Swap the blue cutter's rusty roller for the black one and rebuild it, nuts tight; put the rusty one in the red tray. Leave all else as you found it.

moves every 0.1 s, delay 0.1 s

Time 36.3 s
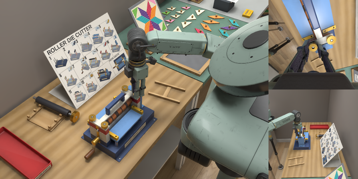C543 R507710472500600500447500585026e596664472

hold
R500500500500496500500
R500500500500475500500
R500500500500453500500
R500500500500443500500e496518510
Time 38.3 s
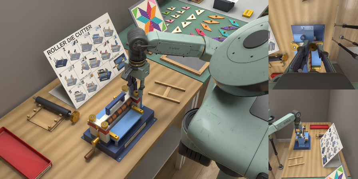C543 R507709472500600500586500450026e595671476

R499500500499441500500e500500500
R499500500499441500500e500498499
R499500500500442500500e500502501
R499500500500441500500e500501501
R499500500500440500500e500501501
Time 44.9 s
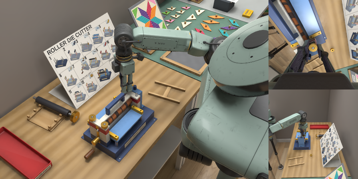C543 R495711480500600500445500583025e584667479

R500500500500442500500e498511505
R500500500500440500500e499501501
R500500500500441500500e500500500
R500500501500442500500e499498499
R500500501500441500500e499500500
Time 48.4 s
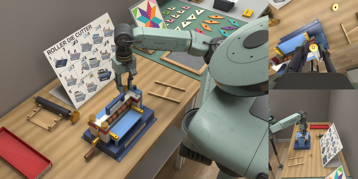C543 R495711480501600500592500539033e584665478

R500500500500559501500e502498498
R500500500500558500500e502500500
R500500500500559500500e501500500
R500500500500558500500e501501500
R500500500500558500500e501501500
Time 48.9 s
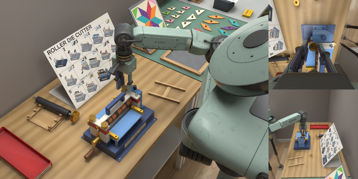C543 R495711480500600500574500433033e584663477

R500500500500559500500e501498499
R500500500500560500500e501501500
R500500500500558500500e500502501
R500500500500558500500e500500500
R500500500500559500500e500500500
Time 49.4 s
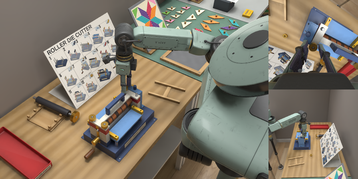C543 R495711480500600500473500404033e584663477

R500500500500559500500e500497498
R500500500500558500500e500499500
R500500500501559500500e499503502
R500500500500559500500e499500500
R500500500500559500500e499500500
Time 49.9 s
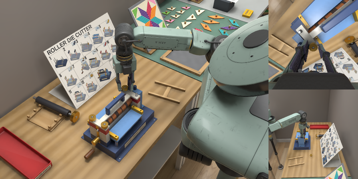C543 R495711480500600500402500482033e585663477

R500500500500559500500e499501501
R500500500500560500500e499501501
R500500500500559500500e500492496
R500500500500545500500e500492496
R500500500500521500500
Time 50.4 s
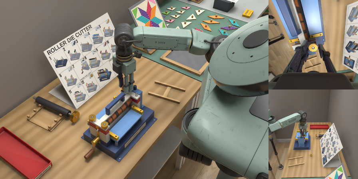C543 R495711480500600500442500582033e584662477

R500500500
hold
hold
R500500500500500500489
hold
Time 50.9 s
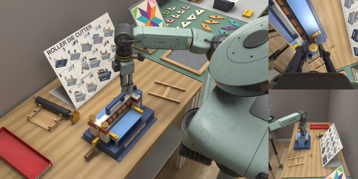C543 R495711480500600500458500591033e584661476

hold
hold
hold
hold
R500500500500486500500
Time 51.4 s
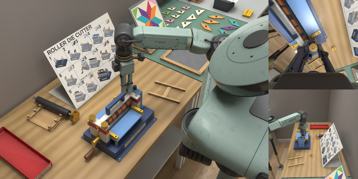C543 R495711480500600500459500591025e584661476

R500500500500462500500
R500500500500447500500e496525512
R500500500500442500500
R500500500500441500500e497516507
R500500500500441500500e498508504
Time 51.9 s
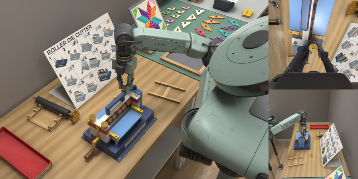C543 R495711480500600500405500532025e583670480

R500500500500441500500e500500500
R500500500500442500500e500500500
R500500500500441500500e500498499
R499500500500441500500e500498499
R499500500500441500500e499500500
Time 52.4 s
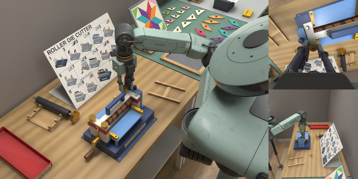C543 R495710480500600500430500429025e583671481

R499500500500440500500e499502501
R499500500500441500500e499502501
R499500500500442500500e499499500
R499500500500441500500e499501501
R499500500500440500500e500497499
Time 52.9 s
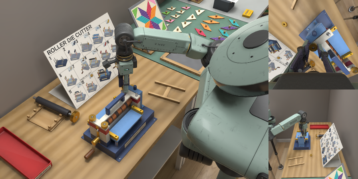C543 R495710480500600500533500406025e583672481

R499500500500440500500e500500500
R499500500500441500500e500500500
R500500500500442500500e500498499
R500500500500442500500e499500500
R500500500500442500500e499502501
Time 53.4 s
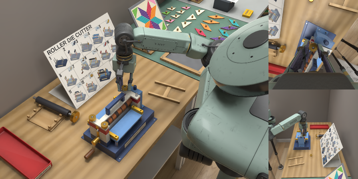C543 R495710480500600500600500490025e583671481

R500500499500441500500e498501501
R500500500500442500500e499497499
R500500500500441499500e498502501
R500500500500454499500
R500500500500477500500
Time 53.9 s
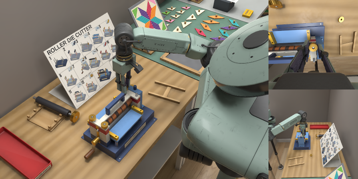C543 R495710480500600500555500584025e582672481

hold
hold
R500500500500500500510
R500500500500500500507
hold
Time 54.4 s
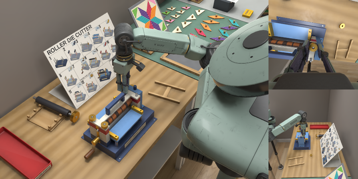C543 R495710480500600500545500589027e582674482

hold
R500500500500505500500
R500500500500525500500
R500500500500547500500e505480492
R500500500500556500500
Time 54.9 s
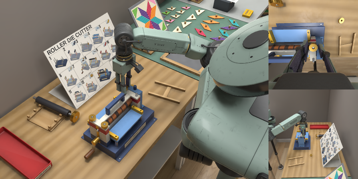C543 R495710480500600500567500575033e582672481

R500500500500559500500
R500500500500560500500e503485492
R500499500500559501500e502494496
R500500500500559501500e502500499
R500500500500559500500e500502501
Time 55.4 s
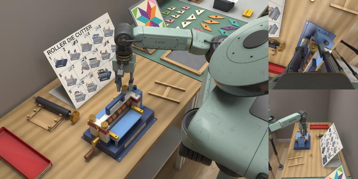C543 R495710480500600500596500472033e584663477

R500500500500559500500e500498499
R500500500500560500500e501500500
R500500500500559500500e500502501
R500500500500558500500e500500500
R500500500500559500500e500501500
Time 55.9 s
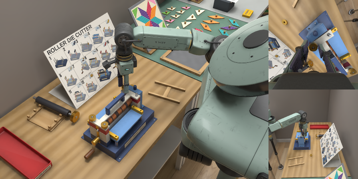C543 R495710480500600500517500401033e584663477

R500500500500558500500e501501500
R500500500500560500500e500500500
R500500500500559500500e500501501
R500500500500560500500e500497499
R500500500500559500500e500498499
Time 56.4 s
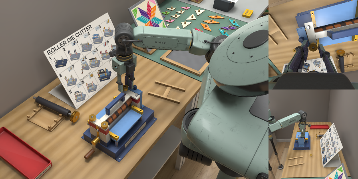C543 R495710480500600500418500442033e584663477

R500500500501558500500e499502501
R500500500500559500500e499500500
R500500500500558500500e499500500
R500500500500559500500e500496498
R500500500500559500500e500499500
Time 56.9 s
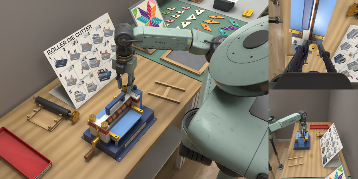C543 R495710480500600500412500548033e584663477

R500500500500555500500e500496498
R499500500500534500500
R500500500500512500500
R500500500500502500500
R500500500
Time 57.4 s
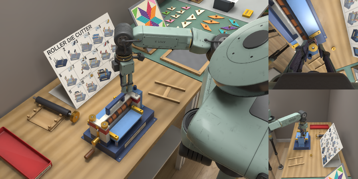C543 R495710480500600500458500591033e584661476

R500500500500500500489
hold
hold
hold
hold
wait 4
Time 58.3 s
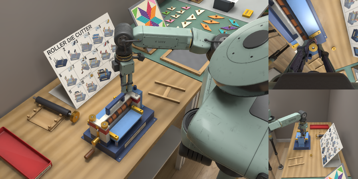C543 R495710480500600500459500591027e584661476

hold
R500500500500496500500
R500499500500475500500
R500499500500453500500
R500499499500443500500
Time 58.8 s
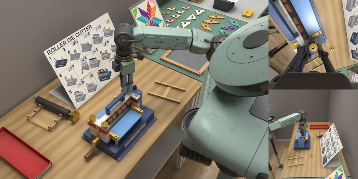C543 R495710480500600500444500583026e584662477

R500499499500440500500e495527513
R500499500500442500500e497515507
R500499500499442500500e499505502
R500499500499442500500e501499499
R500499500500442500500e501500500
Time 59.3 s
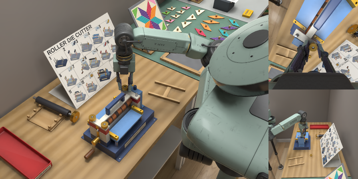C543 R495710480500600500401500487026e583672481

R500499499500440500500e501500500
R500499500500441500500e501497499
R500499500500441500500e500500500
R500499500500441500500e501498499
R500499500500441500500e500500500
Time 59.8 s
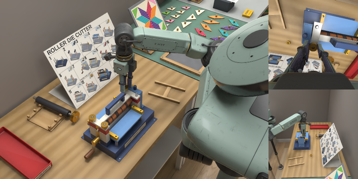C543 R495710480500600500468500405025e583671481

R500499500500442500500e500500500
R500499500500441500500e499503501
R500499500500441500500e500501500
R500499500500440500500e500499500
R500499500500440500500e500500500
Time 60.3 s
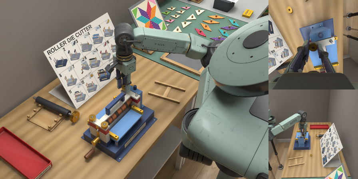C543 R495710480500600500571500430025e583672481

R500499500500441500500e500497499
R499499500500441500500e499500500
R499499500500441500500e499498500
R499499500500440500500e499499500
R499499500500440500500e499499500
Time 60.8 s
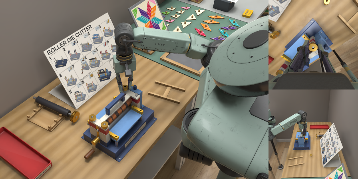C543 R495710480500600500594500533025e583671481

R499499500500445500500
R499499500500465500500e497507503
hold
R499500500500498500500
hold
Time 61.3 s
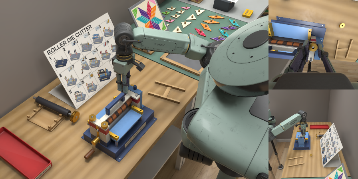C543 R495710480500600500545500589025e582673482

R499500500500500500510
R499500500500500500507
hold
hold
R500500500500505500500
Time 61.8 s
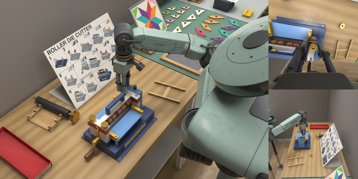C543 R495710480501600500545500589033e582673482

R500500500500526500500
R500500500500547500500
R500499499500556500500
R500499500500560500500e506474487
R500500500500559500500e504486493
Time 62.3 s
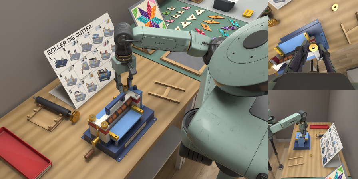C543 R495710480501600500592500539033e583667479

R500500500500559501500e503496497
R500500500500558500500e502499499
R501500500500558500500e500504502
R500500500500558500500e501500500
R500500500500558500500e500498499
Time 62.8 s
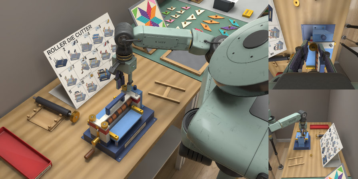C543 R495710480500600499575500433033e584663477

R500500500500559500500e500500500
R500500500500558500500e500500500
R500500500500558500500e500502501
R500500500500559500500e499500500
R500500500500559500500e500498499
